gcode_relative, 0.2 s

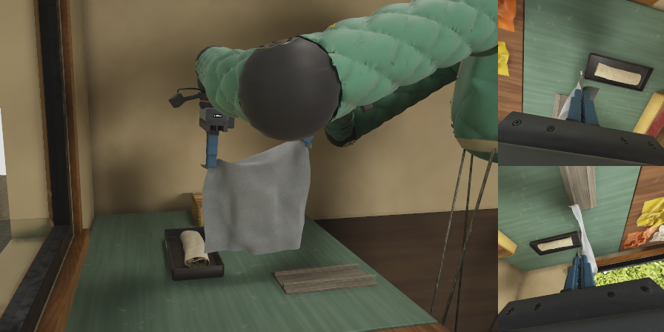R 479 177 334, 39 31 -86, -62 79 0, 2. L 653 316 285, 4 3 -100, 62 -79 0, 3. Base. Camera 141 1219 467, 41 -89 -18, -91 -42 1

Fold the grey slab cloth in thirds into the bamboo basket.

T1 G91 G1 X-13.7 Y-29.0 Z-7.9 A0.2 B0.1 C0.1 S3.6
T2 G91 G1 X-8.8 Y-26.9 Z-10.5 A0.0 B0.0 C0.0 S3.8
